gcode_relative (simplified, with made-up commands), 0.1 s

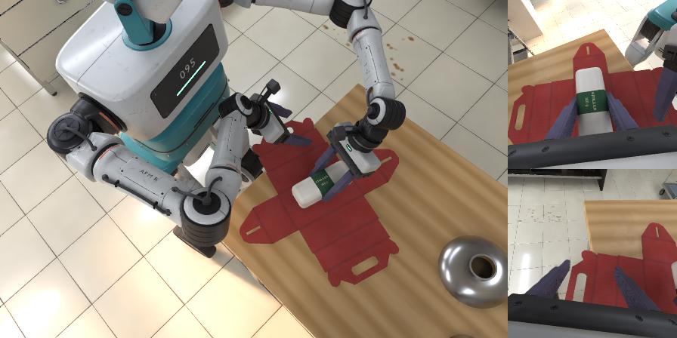R 306 151 36, 30 49 -82, 88 -47 3, 97. L 455 26 70, -27 -51 -82, -88 47 0, 58. Base. Camera 633 -328 1063, -32 28 -91, 82 56 -12

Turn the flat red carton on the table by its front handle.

T1 G91 G1 X2.4 Y0.5 Z-0.3 A-0.1 B-0.3 C0.0 S126.7
T2 G91 G1 X0.0 Y0.0 Z0.0 A0.0 B0.0 C0.0 S54.0
